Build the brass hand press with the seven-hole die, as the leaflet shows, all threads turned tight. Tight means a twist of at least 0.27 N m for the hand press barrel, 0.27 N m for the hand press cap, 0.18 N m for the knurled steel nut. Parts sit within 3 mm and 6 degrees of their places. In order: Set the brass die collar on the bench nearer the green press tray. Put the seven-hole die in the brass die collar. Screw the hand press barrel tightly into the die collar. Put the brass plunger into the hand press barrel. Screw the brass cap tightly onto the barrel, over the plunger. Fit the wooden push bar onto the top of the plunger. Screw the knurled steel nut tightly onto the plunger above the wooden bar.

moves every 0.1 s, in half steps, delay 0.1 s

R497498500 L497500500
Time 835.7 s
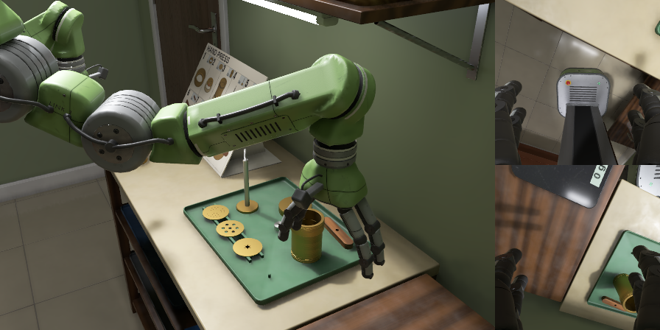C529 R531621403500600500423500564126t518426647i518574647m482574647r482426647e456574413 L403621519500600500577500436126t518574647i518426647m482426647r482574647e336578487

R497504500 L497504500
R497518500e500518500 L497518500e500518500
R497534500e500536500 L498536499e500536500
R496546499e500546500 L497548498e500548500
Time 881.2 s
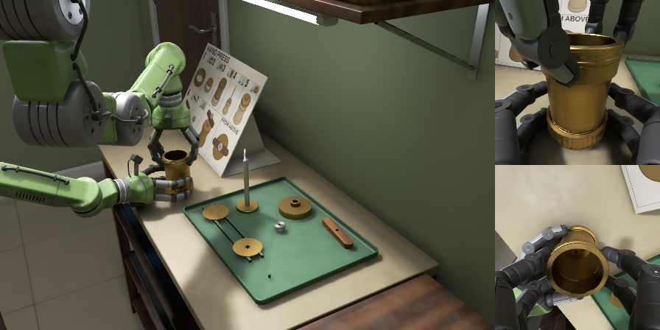C529 R453648534500600500598500479055t519464646i518535646m482535646r482465646e439590459 L453665534577519561563499422065t518541647i518460647m482458647r482542646e341612480

R500502500500612500500 Lm500540490
R501502498500612500500 Lr500460490
R501504498500612500500
R501504498500612500500
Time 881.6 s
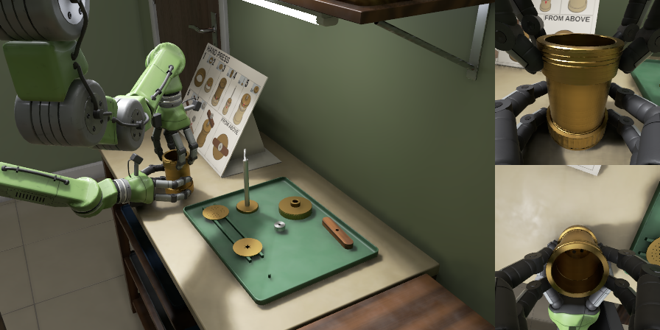C529 R453648534500600500553500415055t519464646i518535646m482535646r482465646e439592459 L453665534577519561563499422065t518541647i518460647m482458647r482543646e341612480

R501502498500612500500 Lm500540489r500460489
R501504498500612500500
R501504498500612500500
R501502498500612500500
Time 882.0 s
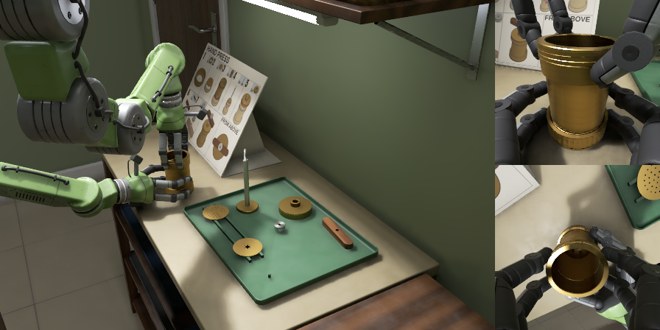C529 R453649535500600500486500401055t519465646i518535646m482535646r482465646e439594459 L453665534577519561563499422065t518541647i518460647m482458647r482542646e341612480

R501502498500612500500
R500504497500612500500
R500502497500612500500
R501502496500612500500
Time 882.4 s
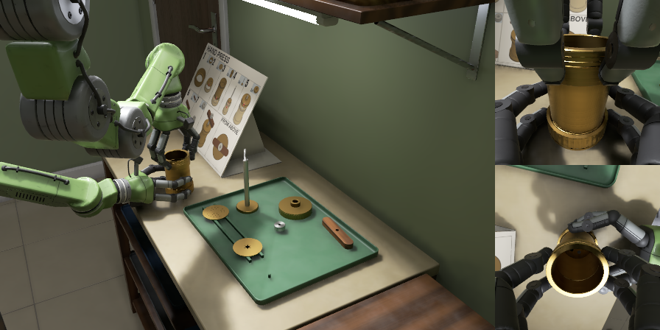C529 R453649535500600500413500450055t519464646i518535646m482535646r482465646e439596459 L453665534577519561563499422065t518541647i518460647m482458647r482542646e341612480

R501504496500612500500
R500504497500612500500
R500502497500612500500
R501502496500612500500
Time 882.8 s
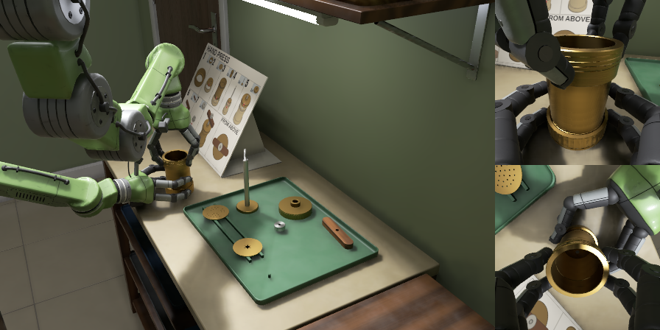C529 R453649535500600500404500528055t519464646i518535646m482535646r482465646e439598460 L453665534577519561563499422065t518541647i518460647m482458647r482542646e341612480

R500504497502612501500
R500504497502612501500
R500502497500612500500
R500502497499612502500
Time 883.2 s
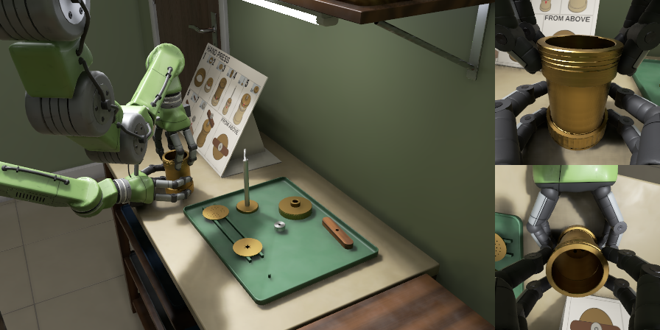C529 R453649535500600501454500589055t519465646i518535646m482535646r482465646e439599460 L453665534577519561563499422065t518541647i518460647m482458647r482542646e341612480

R500504497502612501500
R500504497502610501500
R500502497500602500500
R500502497500586500500
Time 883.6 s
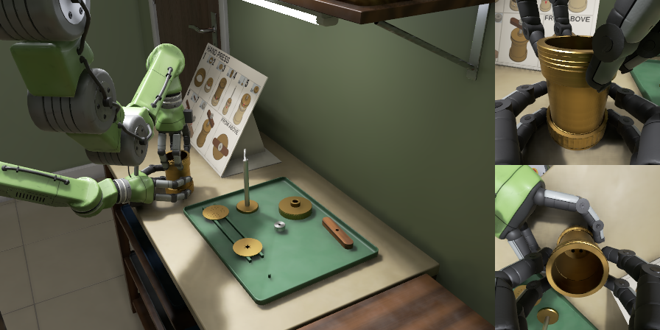C529 R453649535500600500531500595055t519465646i518535646m482535646r482465646e439600460 L453665534577519561563499422065t518541647i518460647m482458647r482542646e341612480

R500502497500560500500
R500502497500528500500
hold
hold
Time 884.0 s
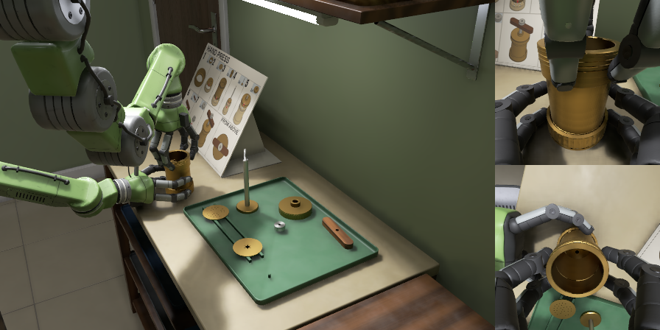C529 R453649535500600500563500578055t519465646i518535646m482535646r482465646e439600460 L453665534577519561563499422065t518541647i518460647m482458647r482543646e341612480

R498500499t499518496i501473493m501474493r501527493
R498498499t500506499i500491499m500491499r500509499
R498496499t500499500i500501500m500501500r500499500
R500498497500496500500t500499500i500501500m500501500r500499500
R500498497500488500500t500498500i500501500m500501500r500499500
R498498499500474500500t500498500i500501500m500501500r500498500
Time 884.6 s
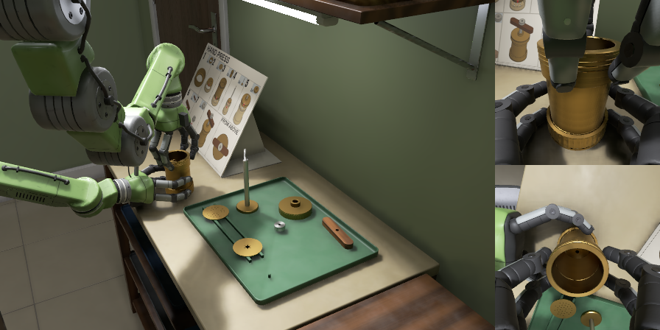C529 R453649534500600500561500579060t519462646i518538646m482537646r482463646e439600460 L453665534576520561563499422065t518541647i518460647m482458646r482543646e341612480

R498498499500448500500t500496500i500503500m500503500r500496500
R500498497500422500500t500497500i500503500m500503500
R500498497502404501500i500502500r500498500
R500500497500396500500
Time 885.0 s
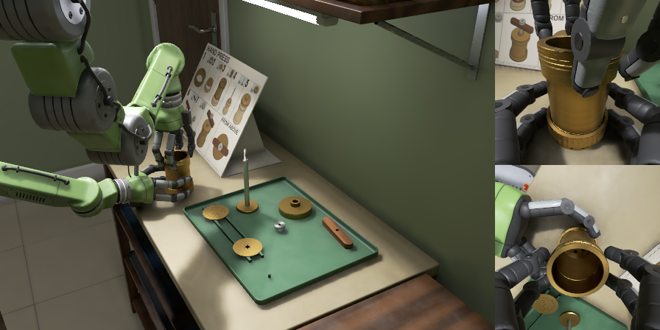C529 R453649535500600500523500597066t519459646i518541646m482540646r482459646e439600460 L453665534576519561563499422065t518541647i518460647m482458647r482542646e341612480

R500500497501392498500m500501500
R498498499501392498500t499500500
R500498497500392500500
R500498500500392500500
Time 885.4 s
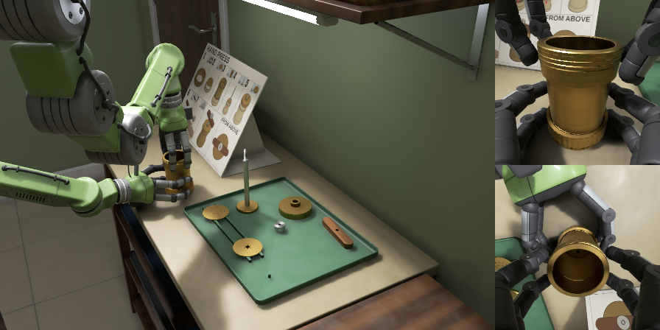C529 R453649534500600500456500590066t519459646i518541646m482541646r482459646e439599459 L453665534576519561563499422065t518541647i518460647m482458647r482542646e341612480

R501500498500392500500
R500500497500392500500
R500498497500392500500
R498498499500392500500
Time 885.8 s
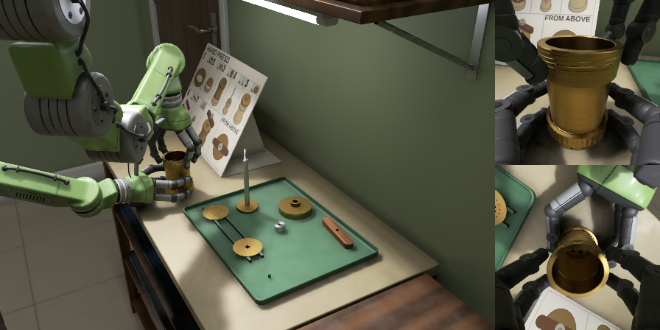C529 R453649534500600500403500524066t518459646i518541646m482541646r482459646e439598459 L453665534576519561563499422065t518541647i518460647m482458647r482542646e341612480

R500498497501392498500
R500498497501392498500
R500498497500392500500
R498500499500392500500e500482500 Le499500502
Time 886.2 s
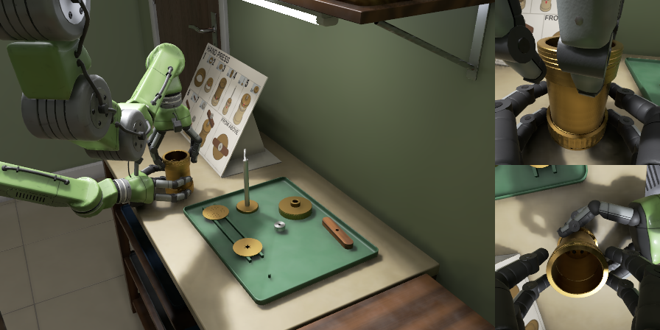C529 R453649534500600500414500449066t518459646i518541646m482541646r482459646e439596459 L453665534576519561563499422065t518541647i518460647m482458647r482542646e341612480

R500500497500390500500
R500498497501392498500
R501498498501392498500
R498498499500392500500
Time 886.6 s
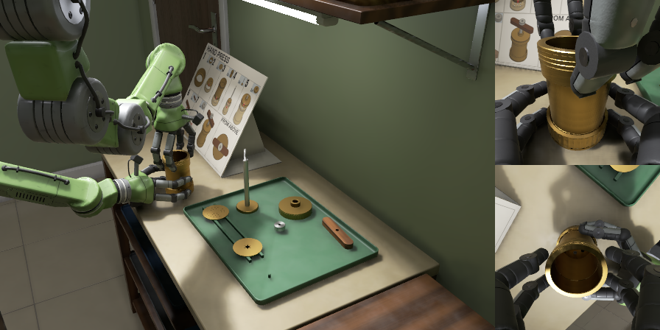C529 R453649534500600500475500403066t518459646i518541646m482541646r482459646e439593459 L453665534576519561563499422065t518541647i518460647m482458647r482542646e341612480

R498498499500392500500
R498498499500392500500
R500500497500392500500
R500500497500392500500
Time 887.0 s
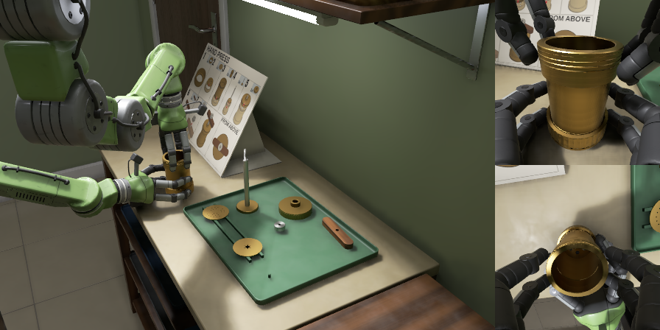C529 R453649535500600500551500414066t518459646i518541646m482541646r482459646e439591459 L453665534576519561563499422065t518541647i518460647m482458647r482542646e341612480

R501500498501392498500
R501498498501396498500
R500498497500408500500
R500498497500426500500
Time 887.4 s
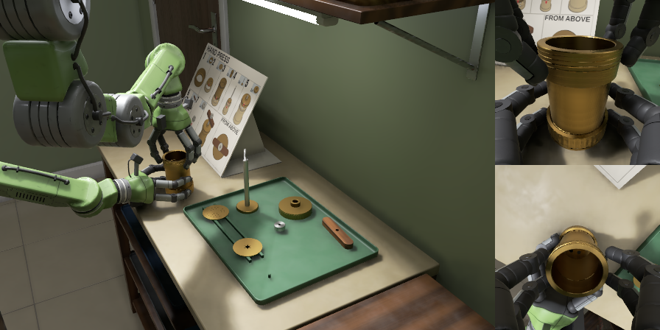C529 R453649535501600500596500472066t518459646i518541646m482541646r482459646e439589458 L453665534576519561563499422065t518541647i518460647m482458647r482542646e341612480

R498498499500456500500
hold
hold
hold
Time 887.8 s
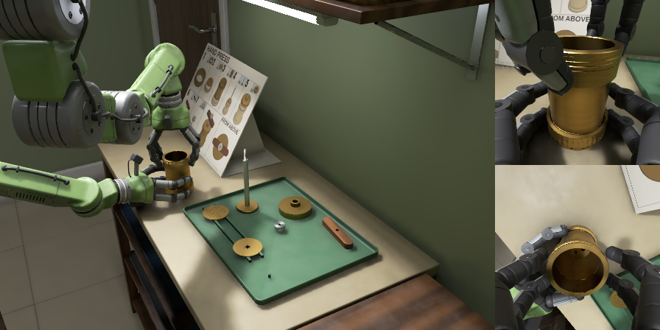C529 R453649535500600500600500499066t518459646i518541646m482541646r482459646e439588459 L453665534576519561563499422065t518541647i518460647m482458646r482542646e341612480

R501500498t500503500i500497500m500497500r500503500
Rt500508500i500491500m500492500r500509500
Rt500502500i500496500m500496500r500504500
R500500497500502500500t500510499i500485498m500485498r500516498
R500500497500506500500t500519496i500472493m500472493r500529493
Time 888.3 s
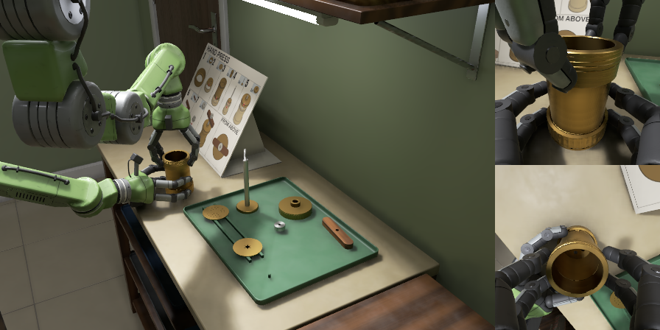C529 R453649535500600500600500499059t518462646i518537646m482537646r482462646e439588459 L453665534576519561563499422065t518541647i518460647m482458647r482543646e341612480

R500500497500514500500t500526493i500463488m500464488r500538488
R500502497500536500500
R500502497502560501500r500536488
R500502497502586501500
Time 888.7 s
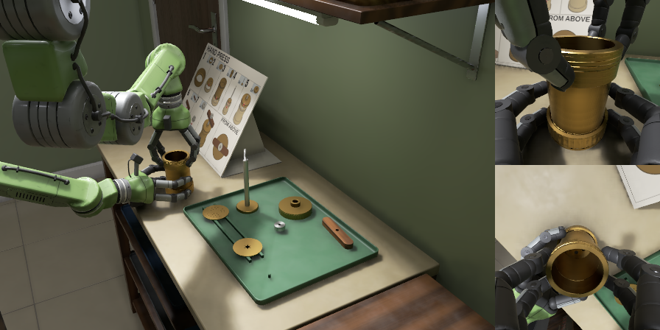C529 R453649535500600500598500481055t519464646i518535646m482535646r482464646e439589458 L453665534577519561563499422065t518541647i518460647m482458647r482542646e341612480

R501504498500604500500m500466489
R501504498500612500500
R501504498500612500500
R501504498500612500500
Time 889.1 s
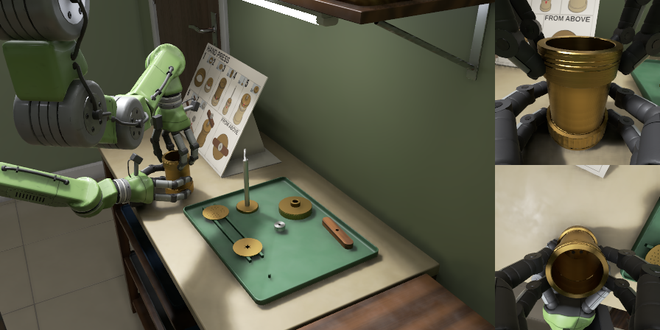C529 R453649534500600501560500420055t519464646i518535646m482535646r482464646e439592459 L453665534577519561563499422065t518541647i518460647m482458647r482542646e341612480

R501504498500614500500
R501504498500614500500
R501504498500614500500
R501504498500614500500
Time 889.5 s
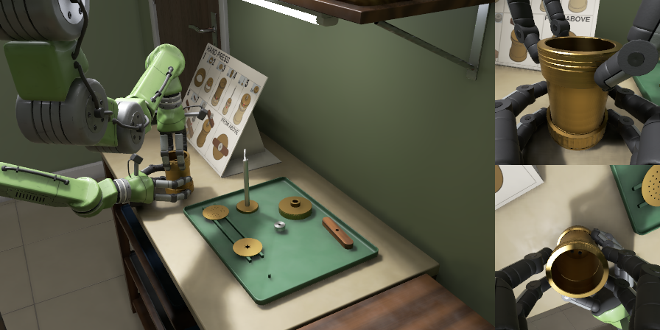C529 R453649535500600500483500402055t519465646i518535646m482535646r482464646e439594459 L453665534577519561563499422065t518541647i518460647m482458647r482542646e341612480

R501504498500612500500
R502504497500612500500
R502504497500614500500
R501504498500614500500
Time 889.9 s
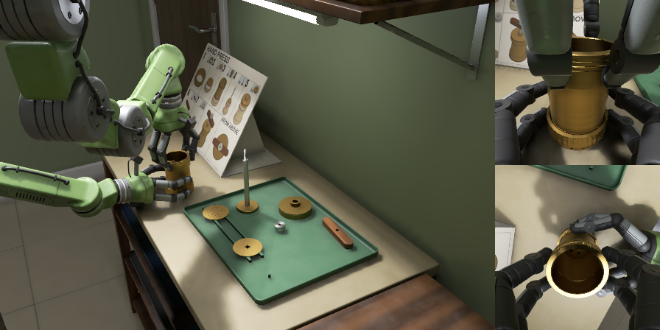C529 R453649535500600500417500445055t519465646i518535646m482535646r482464646e439596459 L453665534577519561563499422065t518541647i518460647m482458647r482543646e341612480

R500504497500614500500
R501504496500614500500
R501504496500614500500
R501504496500614500500
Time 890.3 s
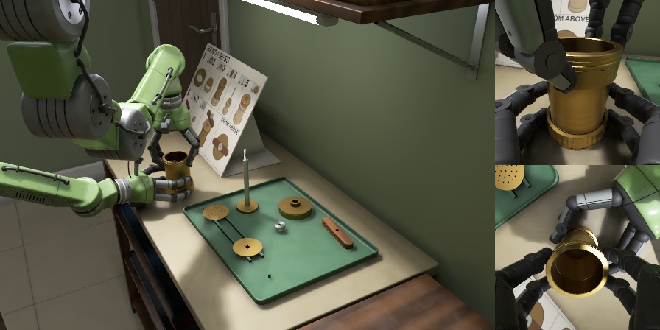C529 R453650535500600500401500513055t519465646i518535646m482535646r482464646e439597459 L453665534577519561563499422065t518541647i518460647m482458647r482543646e341612480

R500504497500614500500
R500504497500614500500
R501504496500610500500
R501504496500596500500
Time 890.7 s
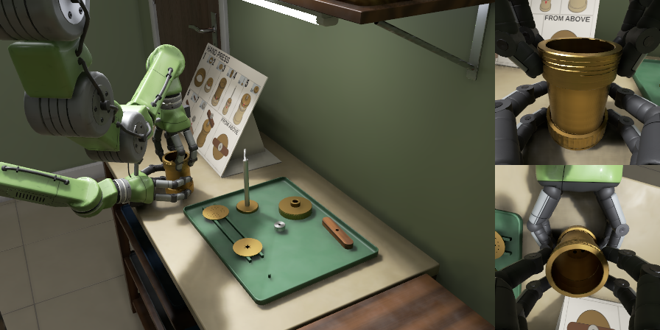C529 R453650535500600500450500587055t519465646i518535646m482535646r482464646e439599460 L453665534577519561563499422065t518541647i518460647m482458647r482542646e341612480

R500504497500576500500
R500502497500544500500
hold
hold
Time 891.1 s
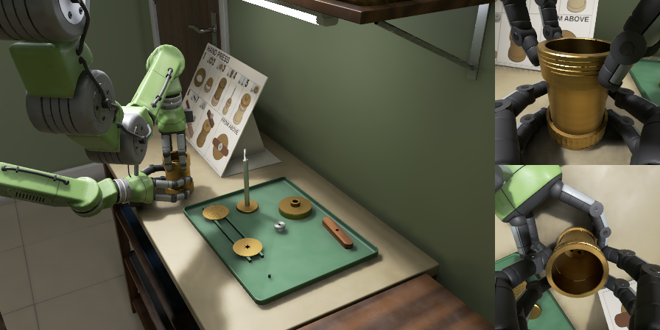C529 R453650534500600500492500600055t519464646i518535646m482535646r482464646e439599460 L453665534577520561562500421065t518541647i518460647m482457647r482542646e341612480

hold
R500502497500508500500 Lr500460490
R501502498500512500500
R501502498500518500500
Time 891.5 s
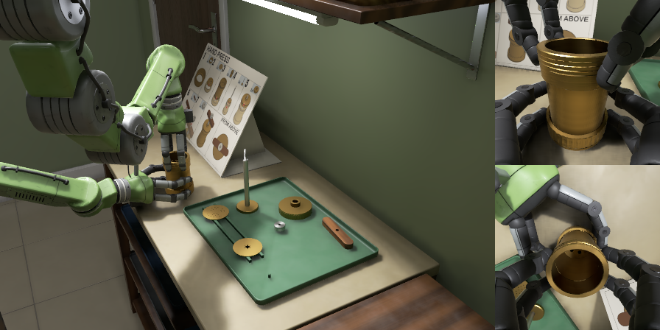C529 R453650534500600500495500600055t519464646i518535646m482535646r482464646e439599460 L453665534577520560562500421065t518541647i518460647m482457647r482542646e341612480

R500502497500522500500
R501502498500520500500
R501502498500518500500
R500502497500520500500
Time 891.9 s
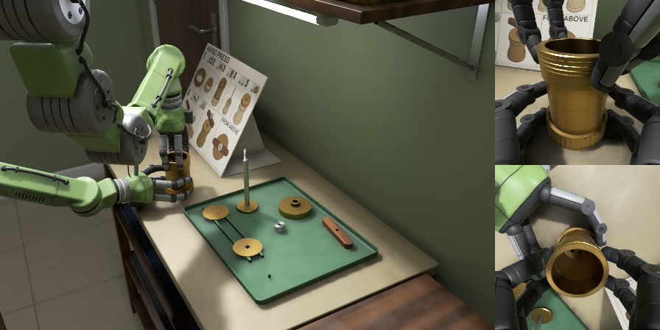C529 R453650535500600500507500600055t518464646i518535646m482535646r482464646e439599460 L453665534577520560561500421065t518541647i518460647m482457647r482542646e341612479

R500502497500520500500
R500502497500514500500
hold
R500502497500506500500
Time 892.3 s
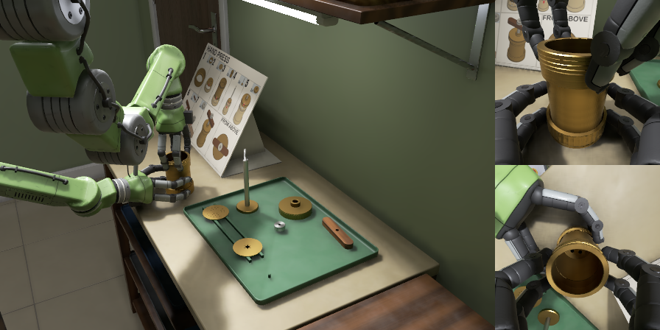C529 R453650535500600500514500599055t518464646i518535646m482535646r482465646e439599460 L453665534577520560561499421065t518541647i518460647m482457647r482542646e341612479

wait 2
Rt500523494i501466490m501467490r501534489
Rt500511498i500483497m500483497r500517497 Lr500461491
Rt500499500i500500501m500499500r500500501
Ri500501500m500501500r500499500
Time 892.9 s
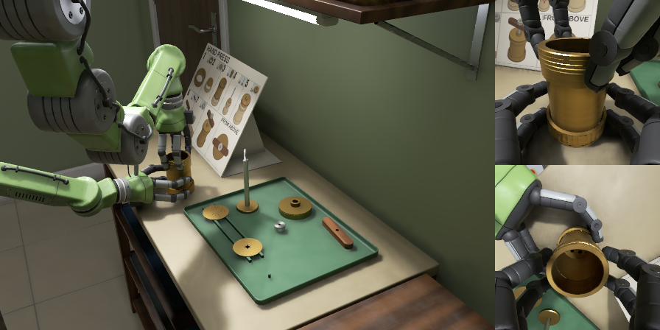C529 R454650535500600500516500599057t518464646i518537646m482537646r482464646e439599460 L453665534577520560562499421065t518541647i518460647m482457647r482542646e341612480

Rt500498500i500501500m500501500r500498500
Rt500498500i500501500m500501500r500498500 Lr500461491
Rt500497500i500502500m500501500r500497500
Rt500494500i500506500m500505500r500494500
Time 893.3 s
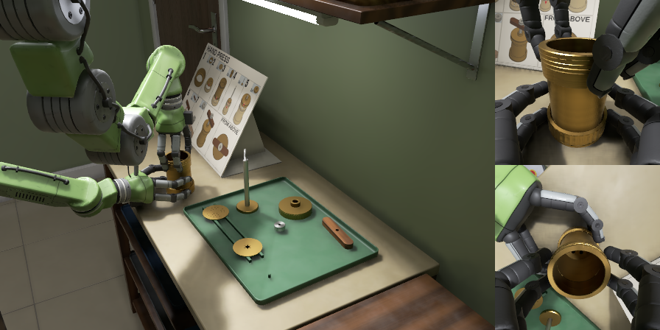C529 R453650535500600500516500599062t518461646i518539647m482540646r482462647e439600460 L453665534577519561563499422065t518541647i518460647m482458647r482542647e341612480

R500500497i500506500m500505500
Ri500504500
Rt500499501i500501500m500501500r500498500 Lr500460490
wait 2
Lr500460489
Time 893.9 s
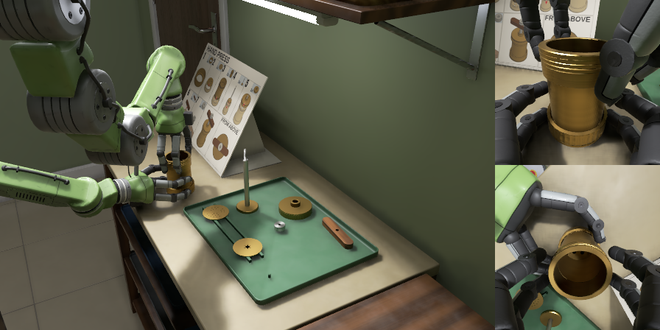C529 R453650535500600500517500599072t518456647i518544647m482545646r482456646e439600460 L453665534576519561563499422065t518541647i518460647m482458647r482542647e341612480

hold
R500486497
R500466497
R498452499
R498452499
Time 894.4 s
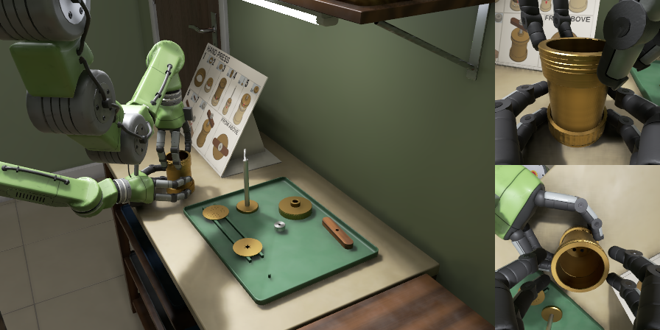C529 R453644534500600500517500599072t518456647i518544647m482544646r482456646e439598460 L453665534576519561563499422065t518541647i518460647m482458647r482542647e341612480

R498466499
R500484497
hold
R501498498
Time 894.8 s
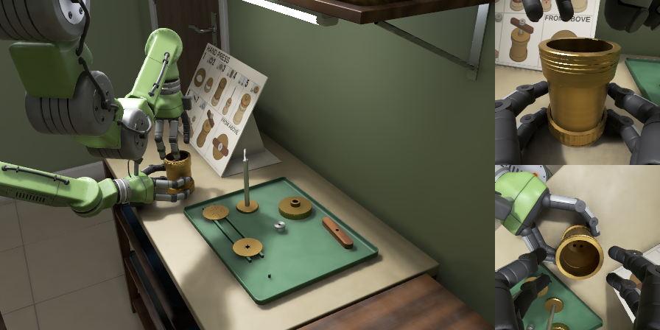C529 R453640534500600500517500599072t518456647i518544647m482544646r482456646e439597461 L453665534576519561563499422065t518541647i518460647m482458647r482542647e341612480

Rm500499500r500501500
R506494492501494498500t500506500i500494500m500493500r500506500
R515486479503484500500t500512500i500488500m500488500r500512500
R532482461504470498500t500512500i500488500m500488500r500512500
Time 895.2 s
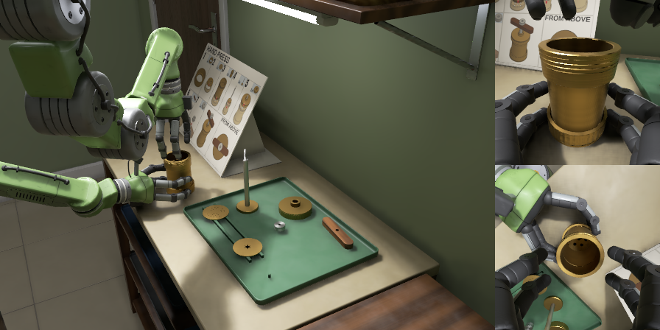C529 R455639533500600501511499599062t518462647i518540647m482539646r482461647e440597459 L453665534576519561563499422065t518541647i518460647m482458647r482542647e341612480

R550484442505454493500t500512500i500488500m500488500r500512500
R564490423506442492500t500512500i500488500m500488500r500512500
R575498411507432490500t500506500i500489500m500489500r500510500
R579504404506428487500t500506500i500495500m500495500r500505500
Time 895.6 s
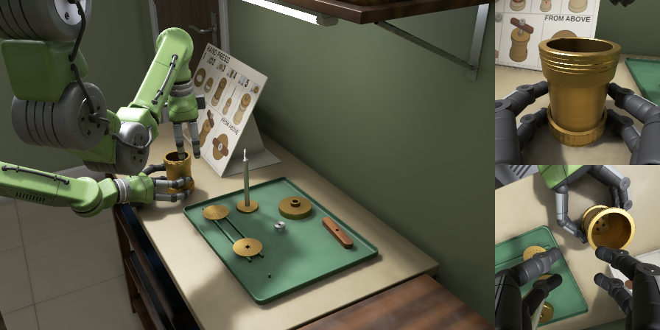C529 R467637519504600507472494596033t518476647i518525647m482525646r482476647e441600446 L453665534577519561563499422065t518541647i518460647m482458647r482542647e341612480

R582508404503426485500t500501500m500499500r500501500
R577510415501432484500t500508498i500491498m500492498r500509498
R570508432500442486500t500501500i500498500m500498500r500502500
R558506452501456488500t500505498i500493498m500493498r500507498
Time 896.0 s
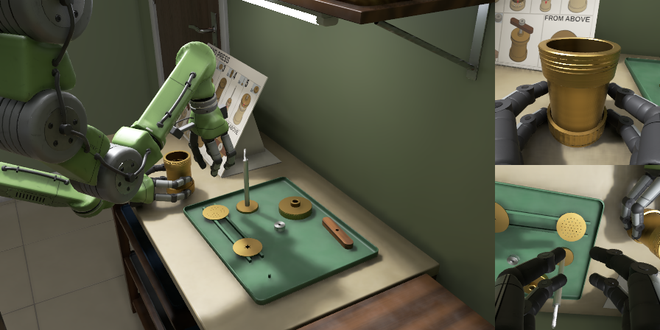C529 R484639502509599513430497572021t518482646i518519646m482519646r482482646e440603432 L453665534576519561563499422065t518541647i518460647m482458647r482542647e341612480

R545504470501468491500t500497501i500502501m500502501r500497501
R526504484499482494500
Rt500497501
hold
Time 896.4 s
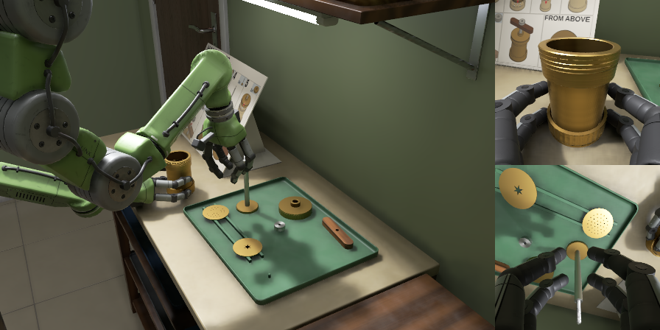C529 R490639498510598515420500560025t518479647i518520647m482520646r482479647e440603430 L453665534576520561563499422065t518541647i518460647m482458647r482542647e341612480

hold
hold
R500498500
R508498513
R519498525
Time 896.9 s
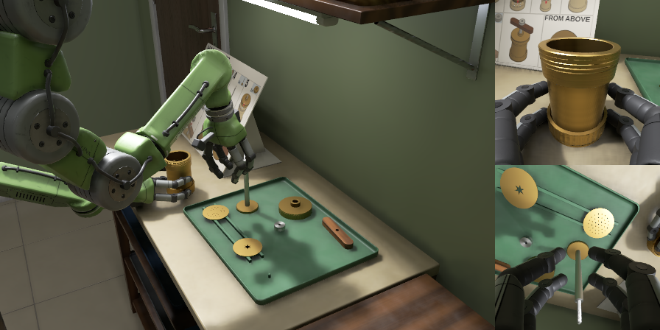C529 R490639498511598514420500560026t518479647i518521647m482521646r482479647e441603431 L453665534576519561563499422065t518541647i518460647m482458647r482542647e341612480

R525496534
R528498537
R526498536
R525498534
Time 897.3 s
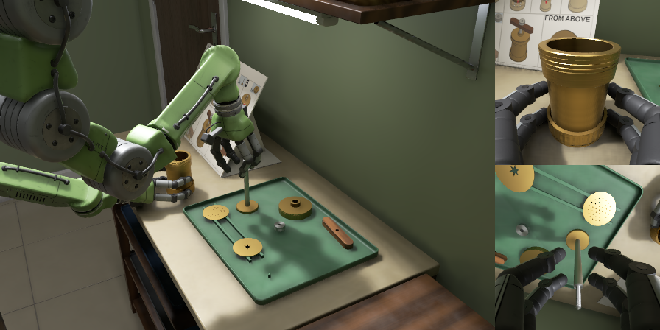C529 R496639506511598514420500560026t518479647i518521647m482521646r482479647e446601439 L453665534576520561563499422065t518541647i518460647m482458647r482542647e341612480

R523498530
R519498525
R510498514
R502498504
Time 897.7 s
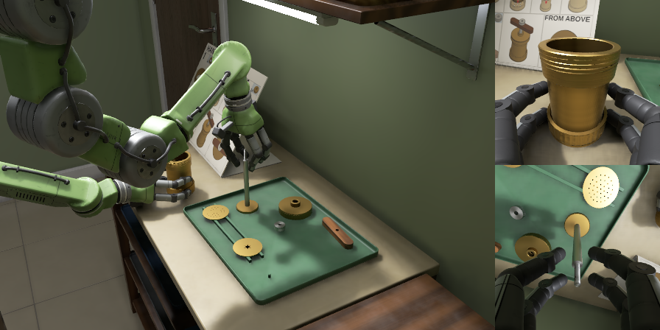C529 R500639511510598514420500560026t518479647i518521647m482521646r482479647e450600443 L453665534576520561563499422065t518541647i518460647m482458647r482542647e341612480

hold
hold
Rt500503500i500497500m500498500r500503500
Rt500505500i500495500m500495500r500505500
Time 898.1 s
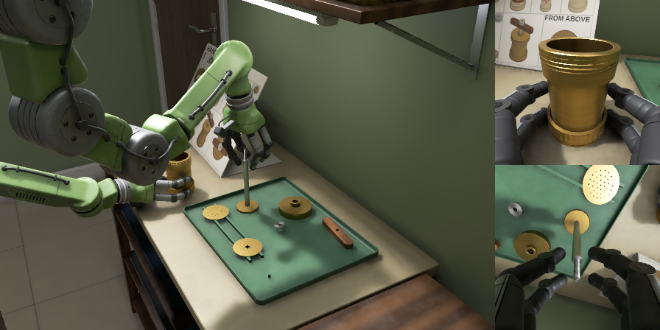C529 R501639512511598514420500560025t518479647i518520647m482521646r482479647e450600444 L453665534576519561563499422065t518541647i518460647m482458647r482542647e341612480

Rt500505500i500495500r500505500
R500498500t500505500i500495500m500495500r500505500
Rt500505500i500495500m500495500r500505500
Rt500505500i500495500m500495500r500505500
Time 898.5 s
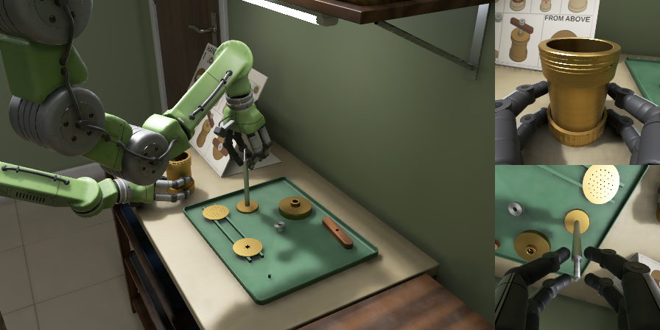C529 R501639512511598514420500560012t518486647i518514647m482515646r482485647e450599444 L453665534576519561563499422065t518541647i518460647m482458647r482542647e341612480

Rt500504500i500495500m500495500r500505500
Rt500504498i500494498m500495498r500506498
Rt500512494i500482491m500484492r500516492
Rt500519489i500472484m500476486r500525485
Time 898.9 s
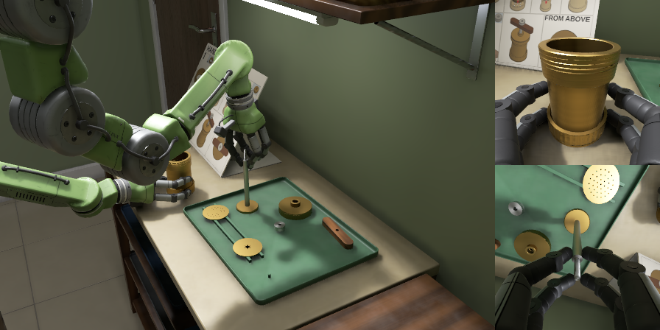C529 R501639512511598514420500560007t518488646i518512647m482507644r482493645e450599444 L453665534576519561563499422065t518541647i518460647m482458647r482542647e341612480

Rt500518491i500474486m500480489r500520489
R500498497500498500500t500520490i500472484m500479488r500521488
Rt500520489i500471483m500478487r500522487
Ri500470482
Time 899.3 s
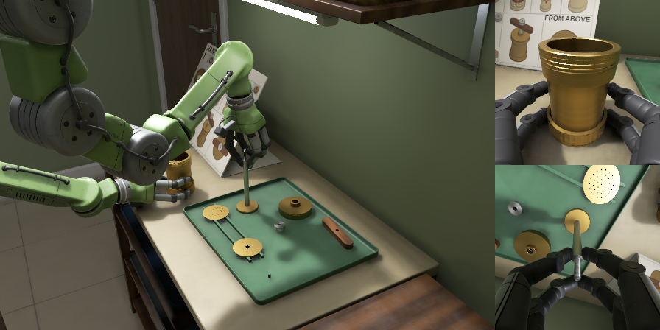C529 R501639512511598514420500560005t518489646i518511646m482505643r482495643e450599444 L453665534576519561563499422065t518541647i518460647m482458647r482542647e341612480

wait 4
R498494499
R498484499
R497470500
R492458501
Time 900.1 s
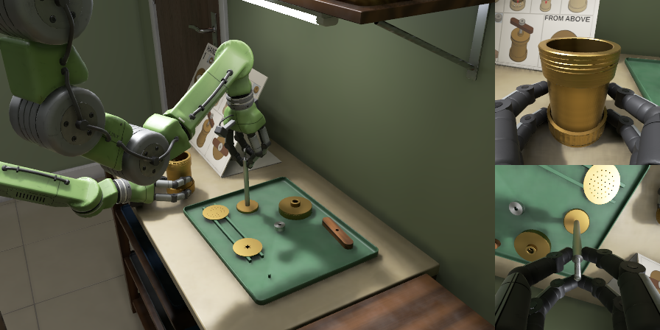C529 R501637512511598514420500560005t518489646i518511646m482505643r482495643e450599444 L453665534576520561563499422065t518541647i518460647m482458647r482542647e341612480

R482450505500496500500
R465452512500492500500
R449458521500486500500
R432460528500482500500
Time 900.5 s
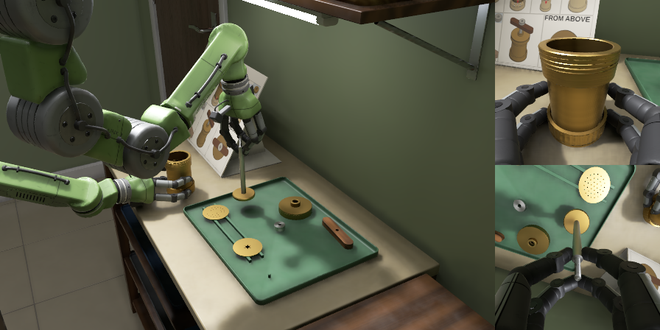C529 R497629513510598515418500557005t518489646i518511646m482505643r482495643e450597445 L453665534576519561563499422065t518541647i518460647m482458647r482542647e341612480

R420456537499480502500
R415444545499476502500
R416432551499474502500e486452534 Le499500502
R422432553500474500500e485444536 Le498500499
